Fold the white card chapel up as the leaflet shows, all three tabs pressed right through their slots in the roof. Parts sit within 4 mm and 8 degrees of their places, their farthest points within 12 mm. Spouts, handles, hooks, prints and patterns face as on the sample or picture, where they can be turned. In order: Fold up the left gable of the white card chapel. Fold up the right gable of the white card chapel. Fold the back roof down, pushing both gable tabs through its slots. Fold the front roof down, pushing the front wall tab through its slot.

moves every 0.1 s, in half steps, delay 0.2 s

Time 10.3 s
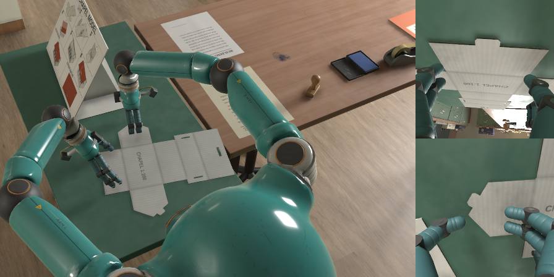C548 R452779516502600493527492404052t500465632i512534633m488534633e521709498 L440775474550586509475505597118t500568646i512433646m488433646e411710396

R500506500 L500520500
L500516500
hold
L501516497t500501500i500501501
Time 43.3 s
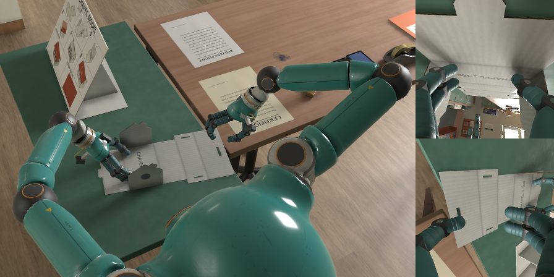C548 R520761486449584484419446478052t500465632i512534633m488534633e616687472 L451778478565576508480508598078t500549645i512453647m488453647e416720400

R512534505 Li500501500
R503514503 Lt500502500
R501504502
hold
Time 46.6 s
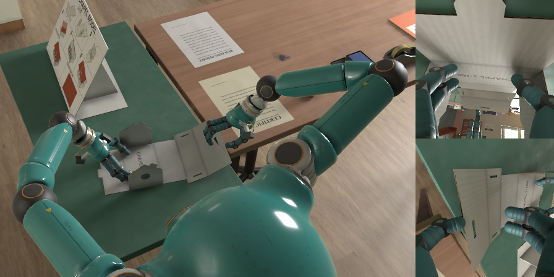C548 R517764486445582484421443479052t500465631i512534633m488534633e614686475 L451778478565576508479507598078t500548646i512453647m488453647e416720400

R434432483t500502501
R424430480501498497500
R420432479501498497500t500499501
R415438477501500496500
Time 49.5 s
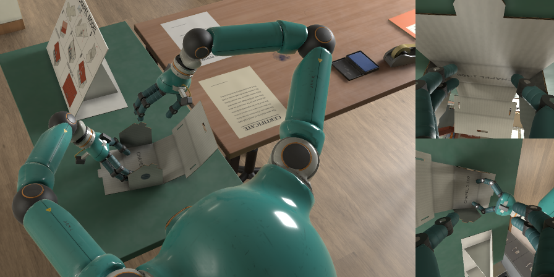C548 R478724477454588488427455448078t500453645i512548646m488548646e578681497 L451778478565576508479507598078t500548646i512453647m488453647e416720400

R580520541532450528500t500499500
R578530540532452528500 Li500505500
R579542538534452529500e579520431
R581552535536452528500e568536438
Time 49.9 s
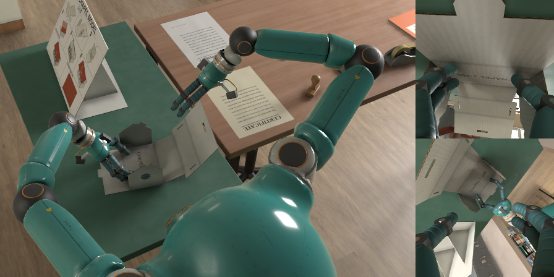C548 R497725486441579485465458416080t500451645i512548646m488548646e605685484 L451778478565576508479508598078t500548646i512453647m488453647e416720400

R577558530538452528500e554546447
R574570527539456523500
R561568520533464519500
R544550513525474513500
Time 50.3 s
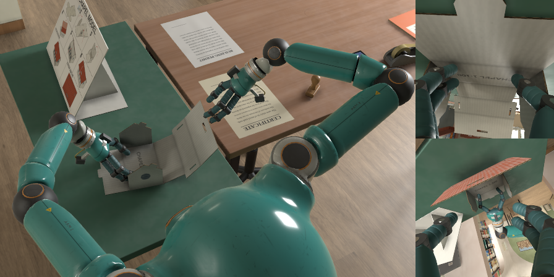C548 R513735493430569481505478403080t500451645i512548646m488548646e620691470 L451778478565576508479507598078t500548646i512453646m488453647e416720400

R526532509515482508500
R510516505508492504500
Lt500498500i500505501
hold
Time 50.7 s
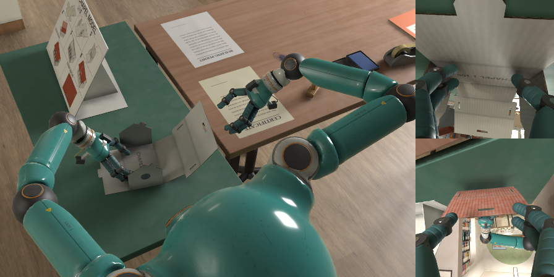C548 R523746495426564478527498404080t500451645i512548646m488548646e625696464 L451778478565576508479507598078t500548646i512453646m488453647e416720400

R501500502
hold
hold
R501518502
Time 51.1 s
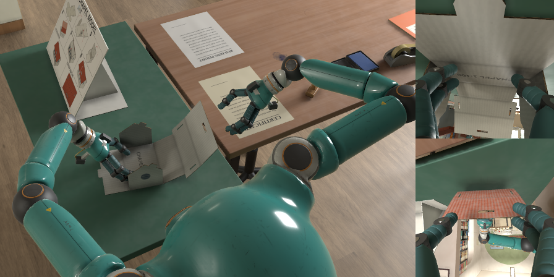C548 R524746496426564479527499404080t500451645i512548646m488548646e625696463 L451778478565576508479508598078t500548645i512453647m488453647e416720400

R503538503
R505562503
R500578500501498497500
R470576491
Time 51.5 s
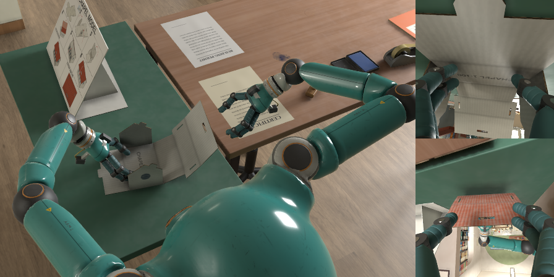C548 R524751496426564479527499404080t500451645i512548646m488548646e625696464 L451778478565576508479508598078t500548645i512453647m488453647e416720400

R436562483499498498500
R417548478
R420538479
R438528484500500500500
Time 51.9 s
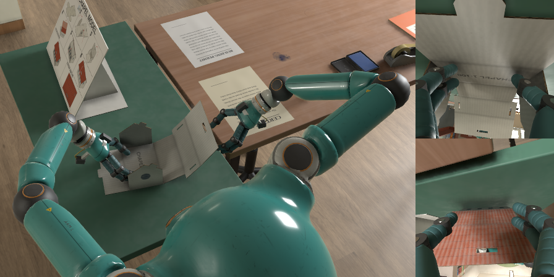C548 R515766493427564477528498404080t500451645i512548646m488548646e618695473 L451778478565576508479508598078t500548645i512453647m488453647e416720400

R452512488
R450476489
R441442485498500501500
R438436484
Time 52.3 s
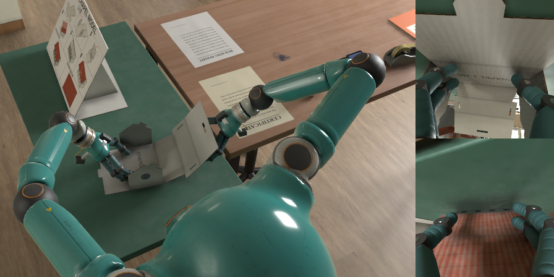C548 R503770489427565477528498404080t500451645i512548646m488548646e605691485 L451778478565576508479508598078t500548645i512453647m488453647e416720400

R438450484e469490521
R436464483501500497500e458490526
R435474481502500493500
R438480484502500493500 Lt500497501
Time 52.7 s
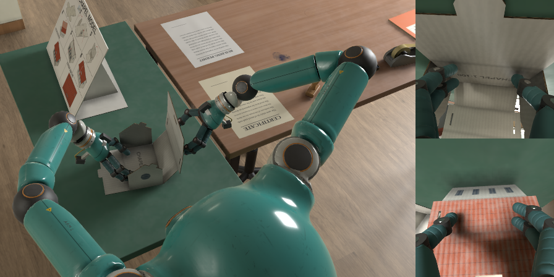C548 R490758486428565477529498404080t500451645i512548646m488548646e600688488 L451778478565576508479508598078t500548645i512453647m488453647e416720400

R443488487501500491500m500500501
R452496488501500491500
R461500489501500491500
R468502493503500489500
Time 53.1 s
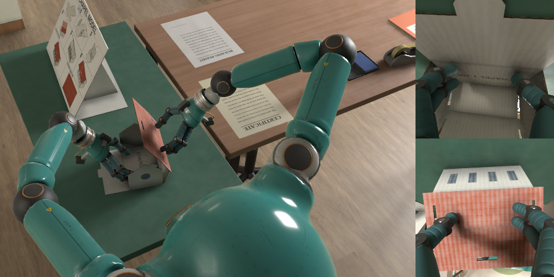C548 R478755482432570478529498404080t500451645i512548646m488548647e587684494 L451778478565576508479507598078t500548646i512453647m488453647e416720400

R473504494505500488500
R480504496504502486500e454474502 Lt500498500
R487506498503502489500e462476500 Li500506500
R492508501502500493500
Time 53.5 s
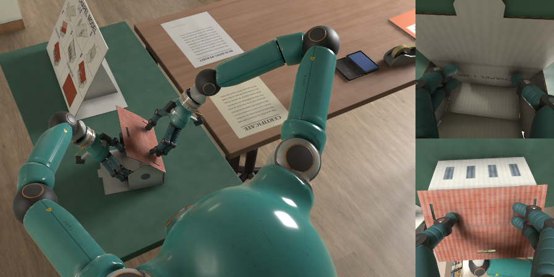C548 R471755480438576479529498404080t500451645i512548646m488548647e576680497 L451778478565576508479507598078t500548646i512453647m488453647e416720400

R496512501
R501512502m500500499
hold
Li500506501
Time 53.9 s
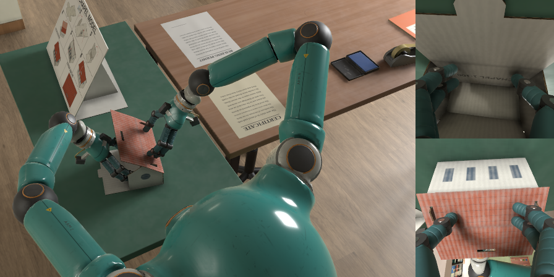C548 R470757480441579481529498404080t500451645i512548646m488548647e571677497 L451778478565576508479507598078t500548646i512453646m488453647e416719400

hold
R498502501499500498500
R499504503501500496500
R499506503501502491500
R499512503
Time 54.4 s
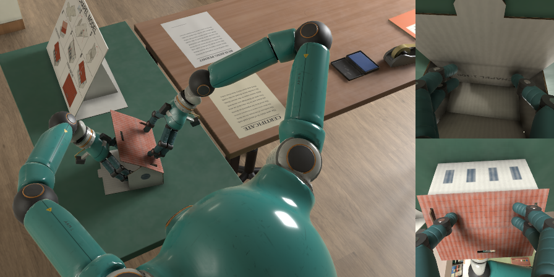C548 R471757480442579481528498404080t500451645i512548646m488548646e570677497 L451778478565576508479507598078t500548646i512453647m488453647e416719400

R499518503t500501501
R499522503m500500501
R498522501 Lt500497500
R498524501e494518508
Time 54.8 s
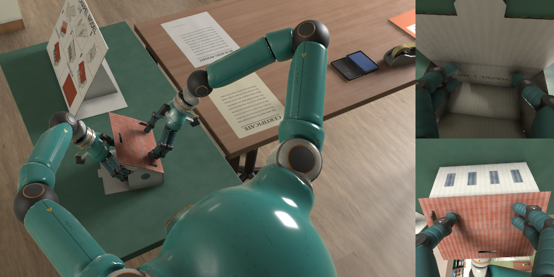C548 R471758481444581483527498404080t500451645i512548646m488548646e569676497 L451778478565576508479508598078t500549646i512453647m488453647e416719400

R498526501e494518508
Ri500499501e492514507
Lt500496500
R500520500m500499500 Li500504500
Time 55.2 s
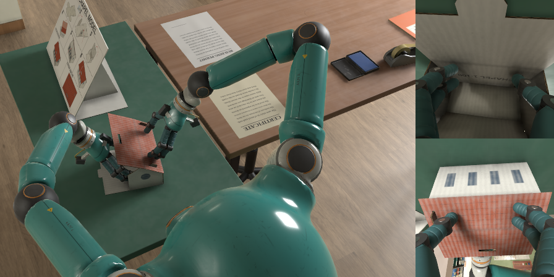C548 R471758481443581483527499404080t500451646i512548646m488548647e570678498 L451778477565576508479508598078t500549645i512454647m488453647e416720400

R500514500
R498512501i500499501 Lt500495500
R498510501i500499501
Li500505501
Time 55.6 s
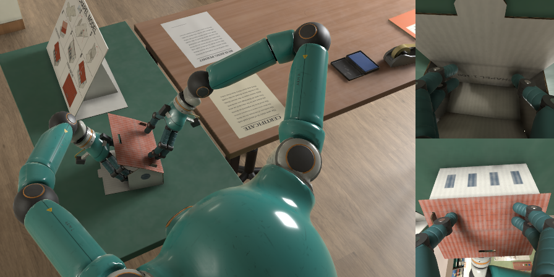C548 R471758481444581483527499404080t500451646i512548646m488548647e570678498 L451778478565576508479507598078t500549645i512453646m488453647e416720400

Ri500499501 Lt500496501
L499516496t500493499i500507498m500504498
L497502497t500490492i500512489m500511489
Rt500501500i500499501 L488488495t500488494i500507498m500506498
L463476491t500486497i500509499m500510499
Rt500500499 L438474482496498501500t500481495i500513499m500513498
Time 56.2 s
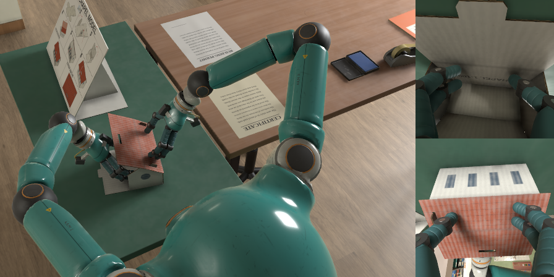C548 R471758481444581482528498404080t500451646i512549647m488548647e570679498 L451778477564576507479508598062t500541641i512462641m488462641e416720400

Ri500498500 L430482478485478505500t500504499i500501495m500501495
L439486482474454510500t500506497i500496498m500495498
L455492485465438515500t500504500i500498499m500498500
L472496490461430517500t500505500i500497497m500498497
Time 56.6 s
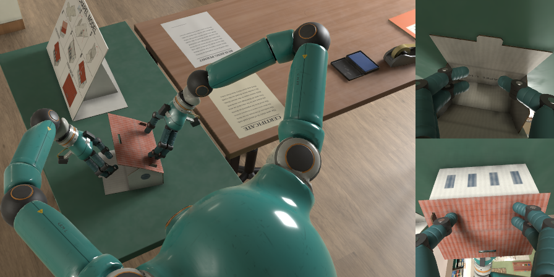C548 R471758481444581482528497404080t500451645i512548647m488548646e570679498 L438773474561578509468514594045t500531638i512469639m488469639e412716396

L484500495461428515500t500501500i500499500m500499500
Rt500501501 L491502497461426515500t500496500i500504499m500504499
L500506500460424513500t500501497i500499498m500498498e514448510
L507508502461424510500t500498499i500502499m500502499
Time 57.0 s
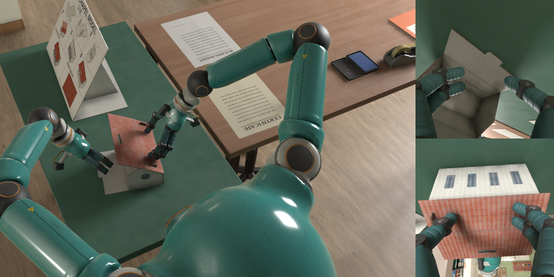C548 R471758481444581482528497404080t500450645i512548647m488548647e570679498 L432772472546588514425530559054t500536637i512465638m488465638e407706391

L514510504465424509500t500504498i500497499m500497499
L517510507469428508500m500498499
L514510506475440506500
Ri500498500 L509508503480458504500
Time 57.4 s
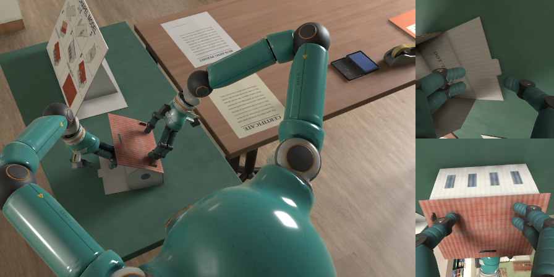C548 R471758481444581482527498404080t500451645i512548647m488548647e570679498 L434773472531594511405531502052t500535635i512466636m488466637e411696394

L505504503490478503500
L503502501496492501500
hold
L498502501
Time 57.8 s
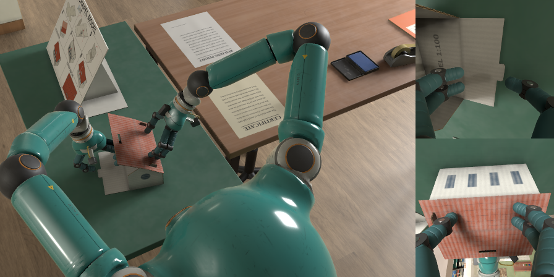C548 R471758481444581482527498404080t500451645i512548647m488548646e570679498 L436774473526596508407527474055t500537635i512464636m488464636e415693398

hold
hold
Ri500497500
L500504500
Ri500497501
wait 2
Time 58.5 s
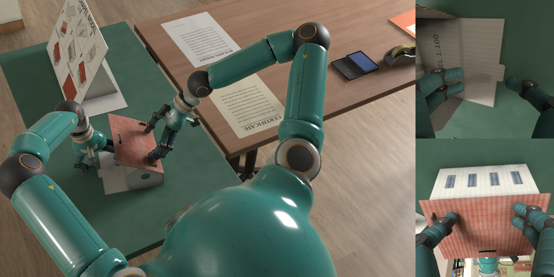C548 R471758481444581483527498404080t500451645i512548646m488548646e570679498 L436775473526596508407527474055t500537635i512464636m488464636e416693398

L501512504
L504522505
L503526503
L501522502
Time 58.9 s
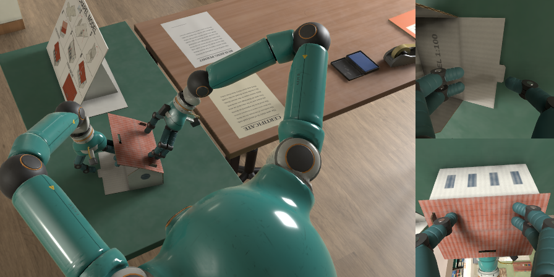C548 R471758481444581482528498404080t500451645i512548647m488548646e570679498 L436776473526596508407527474055t500537635i512464636m488464636e416693399

hold
hold
hold
L498504501
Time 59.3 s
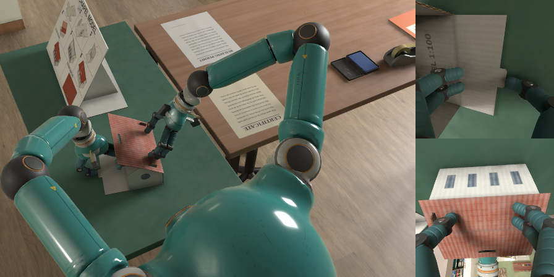C548 R471758481444581482528498404080t500451645i512548647m488548647e570679498 L437779473526596508407527474055t500536634i512464636m488464636e416696400

L498506501
Ri500498500 Lt500501501
Lt500502501
hold
Lt500503501
L501506502
L503504503
L506504506t500504502
L506504506
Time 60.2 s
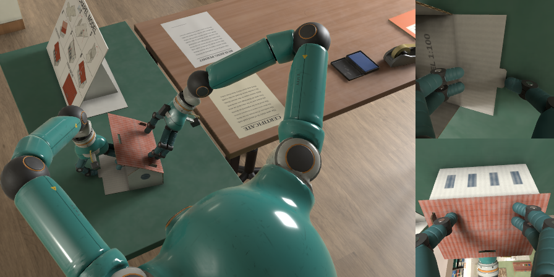C548 R471758481444581482527498404080t500451645i512548647m488548647e570679498 L437779473526596508407527474055t500536634i512464636m488464636e416696400

Rt500501501 L506504504
L505504503
L503504503501500496500
Rt500501500 L500500500505500482500t500501501
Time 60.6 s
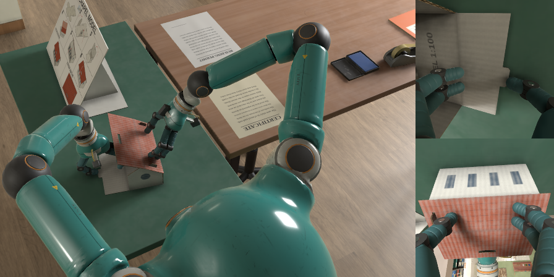C548 R471758481444581483527498404080t500451646i512548647m488548646e570679498 L437779474525596508407527473057t500538635i512464636m488464636e417696400

L496494499509500470500t500500501
L493490498509500463500
L491488499511502461500t500499501
L491488499511500463500
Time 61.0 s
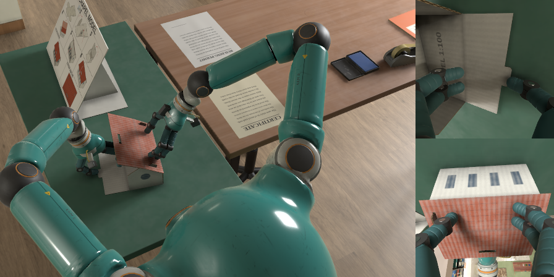C548 R471758481444581483527498404080t500451646i512548646m488548646e570679498 L437778474538592512412540475058t500539636i512464636m488464636e413699398

L492486501511500467500t500497499
L496480499508500472500
L500478500507500475500t500496499
L505476503505500482500
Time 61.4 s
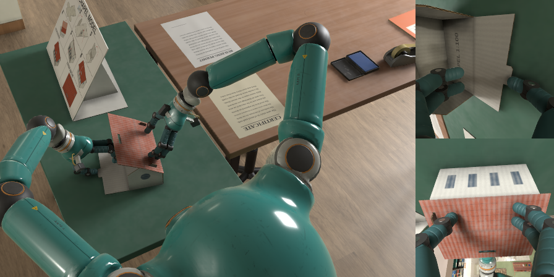C548 R471758481444581483527498404080t500451646i512548646m488548646e570679498 L436774474560578518425562479059t500540636i512464636m488464636e408708392

L509476503502500487500t500495499
L514476504501500491500t500494498
L516480505502502493500
L514488504t500494499
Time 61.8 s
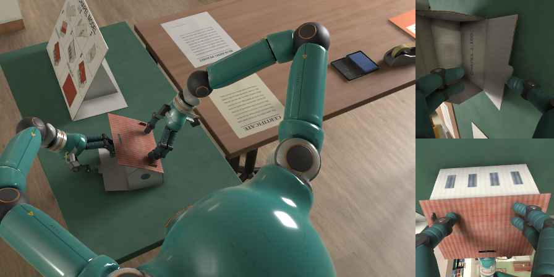C548 R471758481444581483527498404080t500451646i512548646m488548646e570679498 L436768474569570520433572481058t500539635i512464636m488464636e406710390

L509500503t500495500
L503514501499500503500
L498526501496500508500
L500522500498500507500
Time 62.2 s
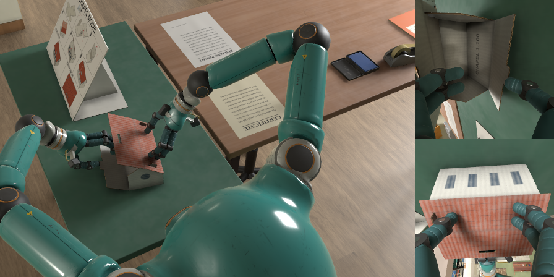C548 R471758481444581483527498404080t500451646i512548646m488548646e570679498 L437767474569569520434572481054t500536634i512464636m488464636e406710390

Lt500498501
Lt500499501
hold
hold
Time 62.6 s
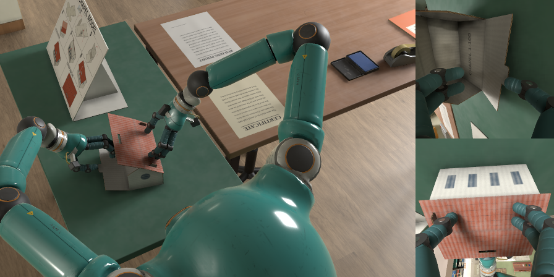C548 R471758481444581483527498404080t500451646i512548646m488548647e570679498 L436770473566572520431569480054t500536634i512464636m488464636e406710390

R498492501t500502500i500496501m500498500 L495500497501504504500t500499501i500498501m500498502
R496474499493508498500t500505499i500494499m500495499 L484498490504512511500t500506509i500490510m500491510
R491466499477532493500i500495497m500495498 L482498483517530522500t500516511i500483510m500483510
R488474495460558488500t500503498i500496496m500495496e489478493 L488500476530550528500t500518508i500487507m500487507
